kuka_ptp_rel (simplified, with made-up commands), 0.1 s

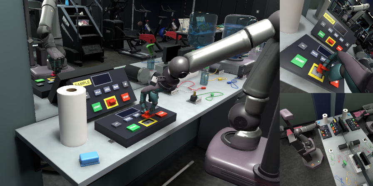R joints 4 -8 34 124 -33 38 65, 401 138 84, 1 0 -100, 98 -21 1, 6, tips 15 37 124, 23 58 125, 6 59 125, -10 42 56, -22 41 51. Torso joints 477. Base. Camera -30 942 514, 48 -80 -36, -85 -53 5

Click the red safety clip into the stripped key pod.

PTP_REL {A1 0.04, A2 0.25, A3 0.28, A4 0.20, A5 -0.52, A6 -0.25, A7 0.60}
GRIP(0.0)
